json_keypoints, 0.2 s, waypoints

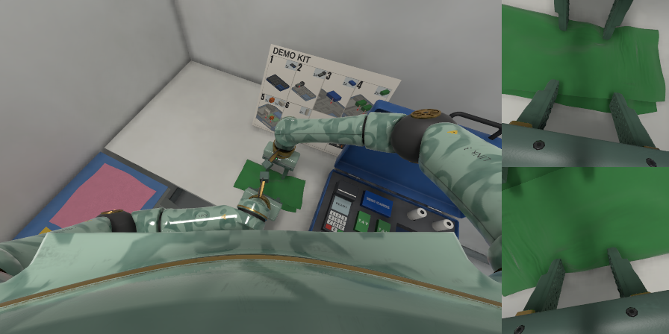R 406 -92 15, -15 7 -99, 45 89 0, 52. L 308 -56 38, 51 -27 -82, -48 -88 -1, 62. Base. Head 0 63. Camera 95 0 670, 45 0 -89, 0 -100 0
{"right": {"points": [424.8, -100.9, 133.4, 390.1, -124.3, 15.3, 422.5, -59.8, 15.0]}, "left": {"points": [247.2, -23.7, 136.0, 288.4, -91.7, 37.2, 327.5, -19.7, 37.9]}, "base": [0.0, 0.0, 0.000], "head": [-0.001, 1.100]}

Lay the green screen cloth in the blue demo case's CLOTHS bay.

{"right": {"points": [425.0, -101.3, 131.8, 390.2, -124.4, 13.7, 422.7, -60.0, 13.6]}, "left": {"points": [249.6, -14.7, 122.7, 290.7, -82.7, 23.8, 329.9, -10.7, 24.6]}, "base": [0.1, 0.0, 0.000]}
